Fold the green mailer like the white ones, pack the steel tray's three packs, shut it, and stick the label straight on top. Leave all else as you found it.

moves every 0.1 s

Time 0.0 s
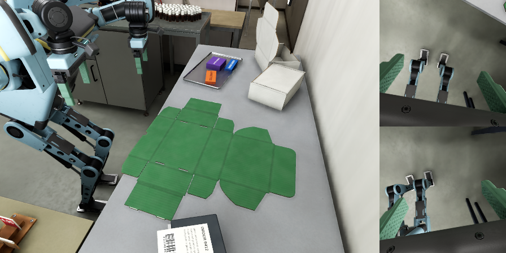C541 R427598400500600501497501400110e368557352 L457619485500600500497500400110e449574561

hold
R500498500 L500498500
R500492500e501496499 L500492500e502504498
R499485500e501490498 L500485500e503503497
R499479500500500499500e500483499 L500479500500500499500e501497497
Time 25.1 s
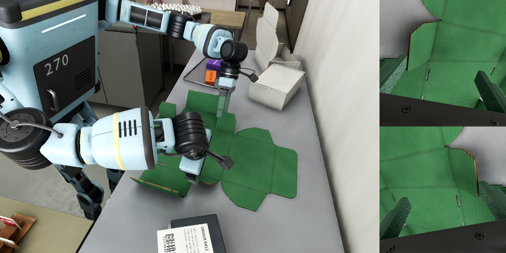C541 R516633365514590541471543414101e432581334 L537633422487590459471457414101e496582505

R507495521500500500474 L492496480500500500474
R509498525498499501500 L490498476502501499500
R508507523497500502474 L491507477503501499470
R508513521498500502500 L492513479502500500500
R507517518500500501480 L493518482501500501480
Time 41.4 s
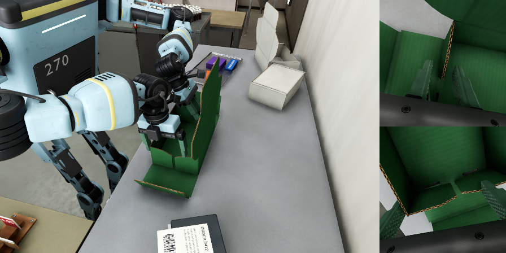C541 R490635376513599496593487466110e429565326 L516638427549585484469500405030e496580512

R499509500 L486475506504498511500
R500509501 L490479508503499513503
L495487510501500514500
L502493515498501514504
R499509501 L505496521496501514500
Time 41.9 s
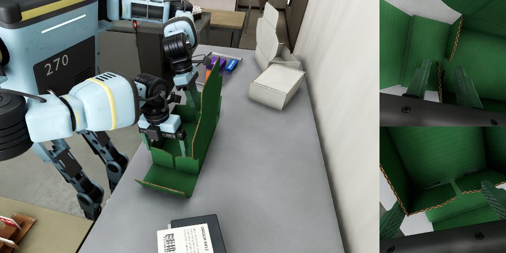C541 R491635376513599496593487466110e429565326 L513629433528595484470493405035e497574518

L508497526495501515500e493495535
L511497529493502515500e490495538
L514496532492503515503
L515499533491503515500
R499509501 L518499533490503515500
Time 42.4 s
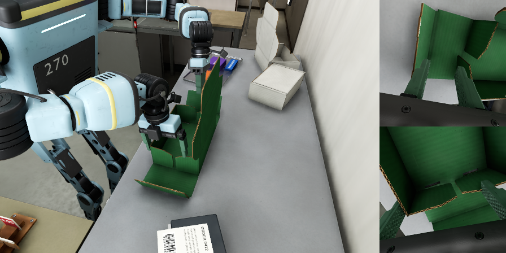C541 R491635376512599496593487466110e429565326 L518627450500595469471470409038e490573537

L519499533490503514500
L515499526492502511500
L507500512
L502501502500500501503
L501501498
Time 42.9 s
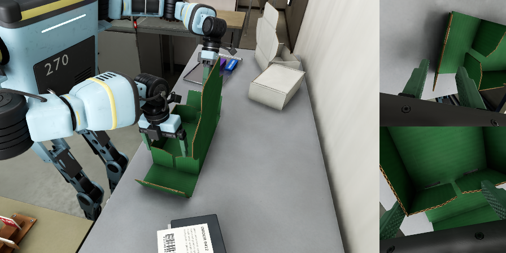C541 R491635377513599496593487466110e429565326 L523626459488591460473459413041e486574545

L501501499500500500500
hold
hold
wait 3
L502503499
hold
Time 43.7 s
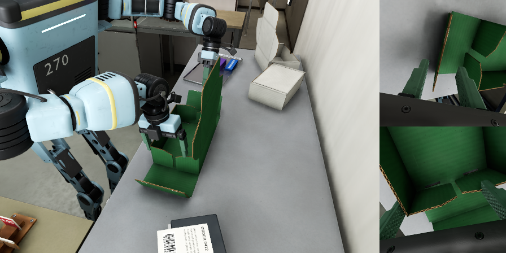C541 R491635377513599496593487466110e429565326 L523626459488591460473458413041e486574545

hold
hold
L487500489498500501477
L473500478495500502467
L475504474495500502500e502503496
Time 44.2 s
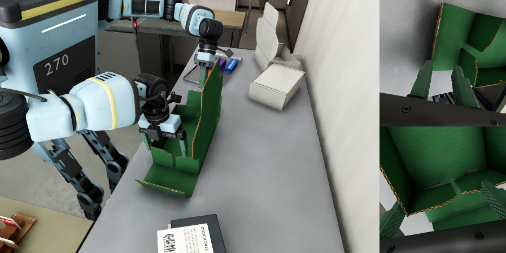C541 R491635377513599496593487466110e429565326 L517626454487589457474455415021e486575545

L483510474498500501485
L489519473
L492527473500500501495
L494525476
L494517478
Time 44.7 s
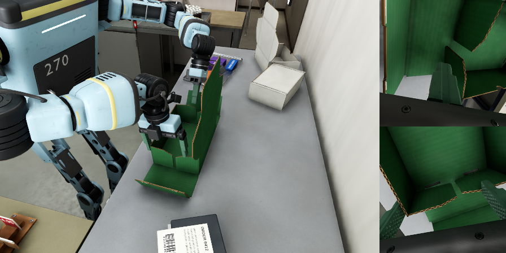C541 R491635377513599496593487466110e429565326 L511636440486588455475453415000e489581536

L494510479
L495507481
L497505486
L498503490
hold
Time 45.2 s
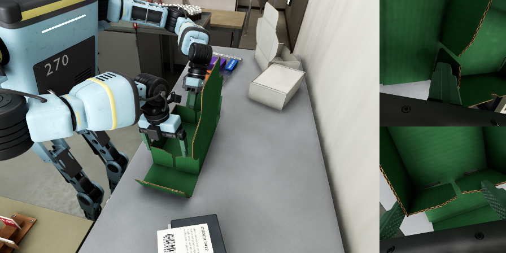C541 R491635377513599496593487466110e429565326 L508639431486588455474453415000e491583529

L502500502
L505495513
L508488523500500500510
L510480528500500500507e494485525
L510474530500500500510e494481525
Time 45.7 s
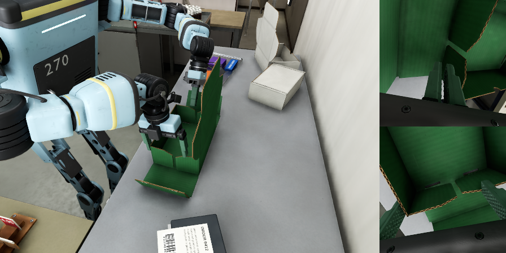C541 R491635377513599496593487466110e429565326 L511634440486588455474453415004e489580536

L511474530
L513477530500500500521
L516487527
L519497523502500500516
L522504519503500500500
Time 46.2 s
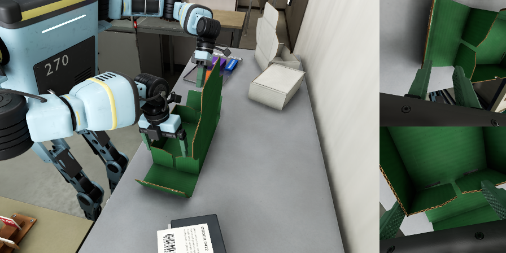C541 R491635377513599496593487466110e429565326 L517625455487589456474454415039e485574546

L525505516503500499500
L517504510502500499500
hold
L502501500501500500500
L501501499
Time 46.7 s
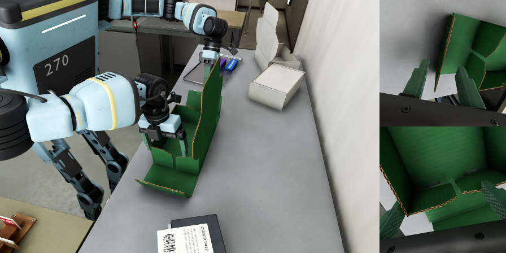C541 R491635377513599496593487466110e429565326 L524626460488590459474457414040e485574545

hold
L500503498500500500494
L499517492
L497531486500500500492
L496533485
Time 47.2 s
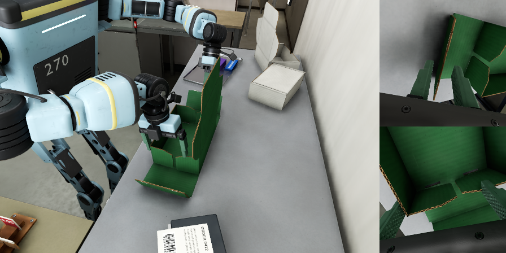C541 R491635377513599496593487466110e429565326 L523633457488590459474457414028e486577543

L497526488500500500494
L499518492
L500511495e502501496
L500505498
hold
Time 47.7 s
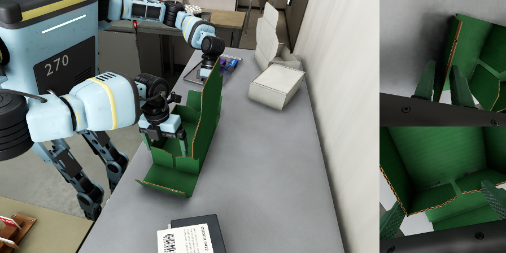C541 R491635377513599496593487466110e429565326 L522641453488590459474457414022e487580540

hold
L501500500500500500478
hold
hold
hold
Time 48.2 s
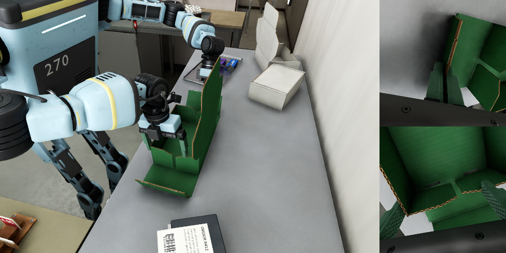C541 R491635377513599496593487466110e429565326 L522641453488590459474457414002e487580540

L501501499502500500500
L500500497507500498500
L499498495512500496500
L499498494516500495500
L499497493517500495500
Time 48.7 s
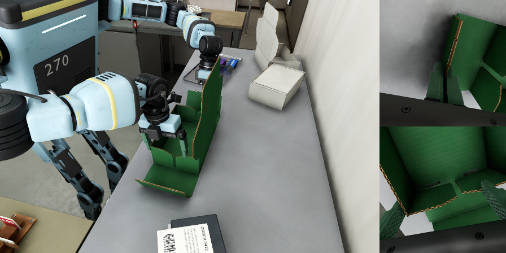C541 R491635377513599496593487466110e429565326 L521640452493597475472474408002e491578534

L499496493516500495500
L498496493516500495500
L498496493517500495500
L498495492517500495500
L498492491517500495500e507489464
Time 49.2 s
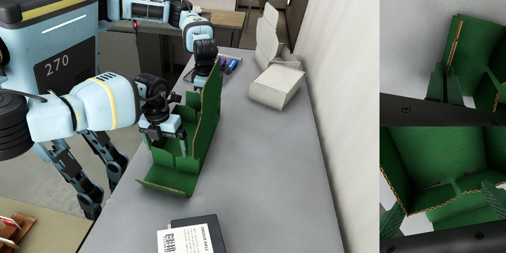C541 R491635377513599496593487466110e429565326 L520638448503600508471508405002e497574518

L497489489516500495500e505487463
L496485487514500496500
L495481485511500497500
L495480482509500498500
L494482480507500498500e499484469
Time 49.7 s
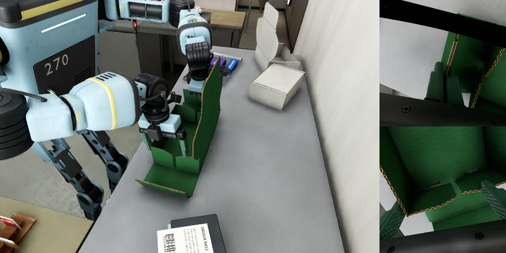C541 R491635377513599496593486466110e429565326 L519629442511593534473536411002e499567499

L493484479505500499500e498480471
L493487478e497480475
L494491480e497483481
L496494484498500501510e498490488
L499499494497500501507
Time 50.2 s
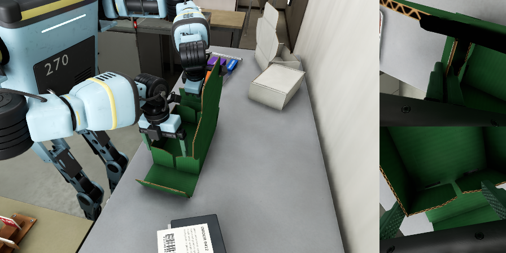C541 R491635377513599496593486466110e429565326 L516622433512591540474542413009e498558486

L503503505495500502513
L507507516490500503500
L508510521486500505526
L507508517484500505500
L504506509484500505518
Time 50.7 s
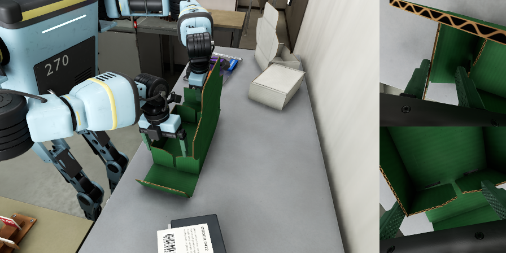C541 R491635377513599496593486466110e429565326 L518624440507598521472522407038e499561503

L502506504484501506500
L502506502483501506516
L502505501482500506500e496508532
L501504501482500506511
L501503500483500506500
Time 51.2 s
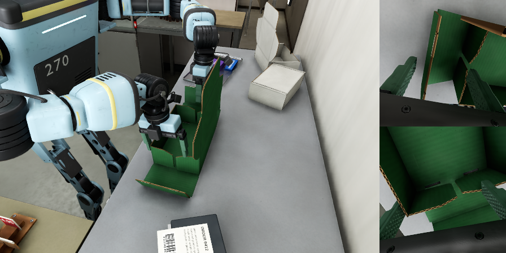C541 R491635377513599496593486466110e429565326 L518627441497599489471488405079e497566521

L501503500483500506511
L501503500483500506500
L501503501483500507510
L501502500482500506500
L501501500484500505500
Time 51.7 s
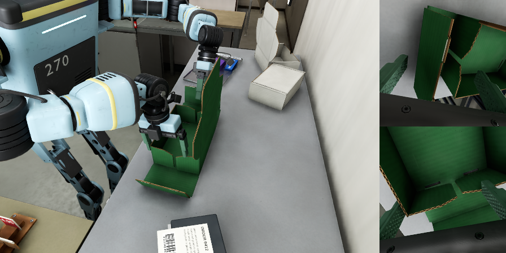C541 R491635377513599496593486466110e429565326 L518628441487589457474455414100e492573534

L501501500490500503500
hold
hold
L501501499
L501502499499500501500
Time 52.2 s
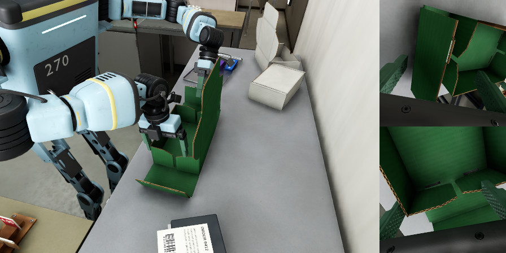C541 R491635377513599496593486466110e429565326 L518628441485585449475447419100e490575537

L501509500493500503500
L501517502487500505500
L501517502484500505500
L501512499484500505500
L500505495486499505500
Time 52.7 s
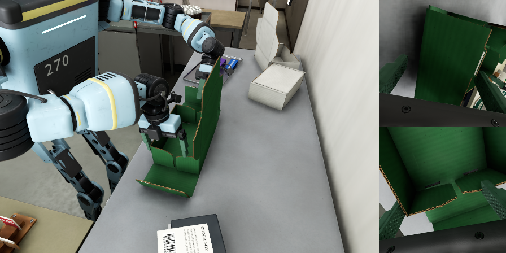C541 R491635377513599496593486466110e429565326 L518634442479568430480427435100e486583542

L498500491488499504500e496509501
L497496488490500503500
L497494487492500502500
L497493489495500502500
L498489492496500502500
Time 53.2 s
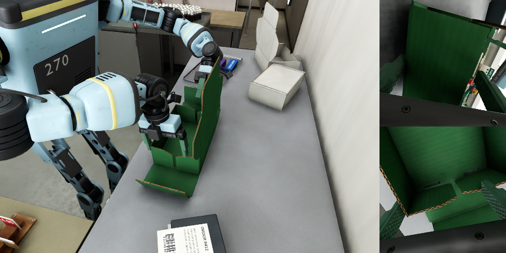C541 R491635377513599496593486466110e429565326 L517631436477556420484417447100e484587541

L498487492496500502500
L498487491495500502500
L497488489495500502500
L497490488495500502500
L496492487495501501500
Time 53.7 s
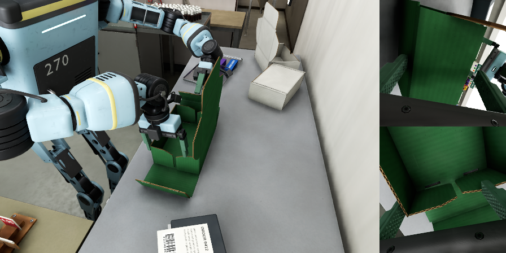C541 R491635377513599496593486466110e429565326 L515624431475548416487412454100e485588540

L497494487495500501500
L497496488496500502500
L497497489497500502500
L498498490497500501500
L498499492497500501500
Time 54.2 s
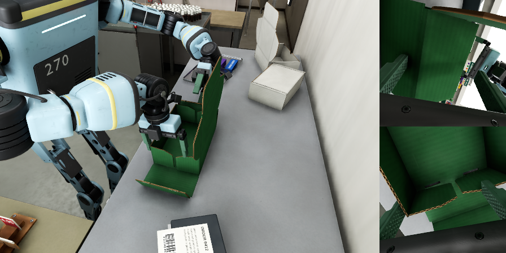C541 R491635376513599496593487466110e429565326 L514622425474542413488409460100e485590537

L499500495
L500501497
L500501498499500500500
L500501498
L500502498499500500487
L501506499500500500500
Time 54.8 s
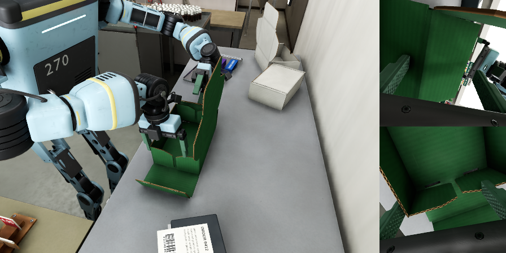C541 R491635376513599496593487466110e429565326 L513622425475541412488409461095e485591537

L501510501501500500479
L501511501
L501510501500500500486
L502507500
L501504499
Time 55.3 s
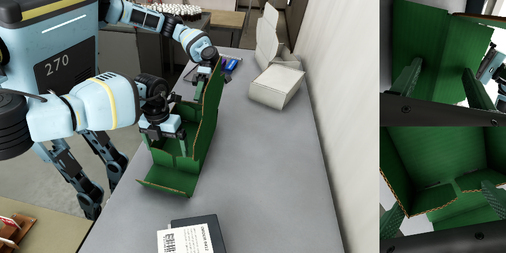C541 R491635377513599496593486466110e429565326 L514627426475542413488409460061e484593537

hold
L500502499501500500500
L501503497505500499500e506490497
L501503496510500497500
L502503495514500496500
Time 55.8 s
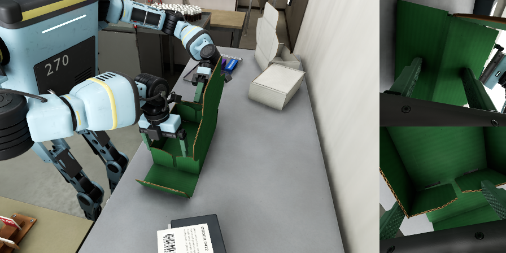C541 R491635377513599496593486466110e429565326 L514627426476552418485415450061e486589536

L502504494516500495497
L501505495517500495500
L501506495518500495497
L500507496518500495500
L500507496517499494500
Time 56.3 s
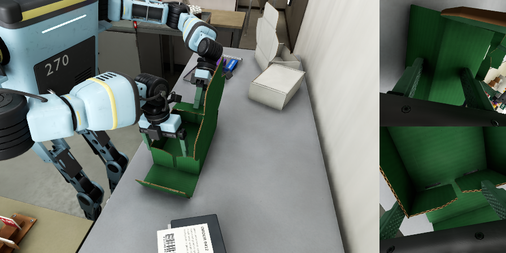C541 R491635377513599496593486466110e429565326 L514630424482577439478436426056e493579528

L500508497517499494500
L500507497517500493497e508482478
L500507497517500492500e508482477
L500508498516499492497e506485476
L500510499516499491500
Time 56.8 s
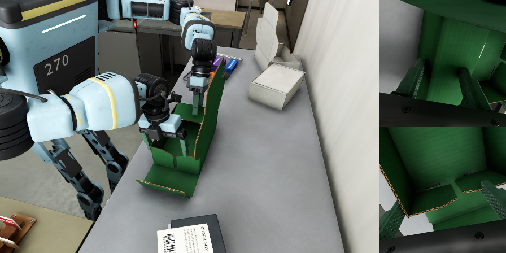C541 R491635377513599496593486467110e429565326 L514633423493594466473465410051e497570517

L500510499515499489496
L501511500513498488500
L501511501511498487495
L502512502509498487500
L502513501507498487490
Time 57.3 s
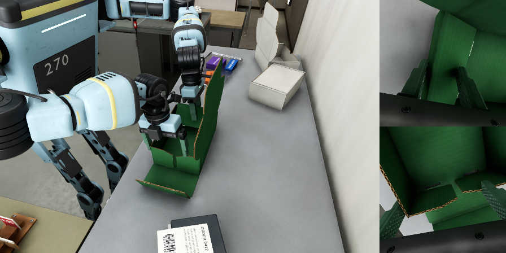C541 R491635377513599496593486467110e429565326 L514638424516598487471492405037e499565507

L502514503504498487494
L502514501502499487490
L504513503500499487490e500502497
L506510504498499488482e500501501
L506510504497499490500
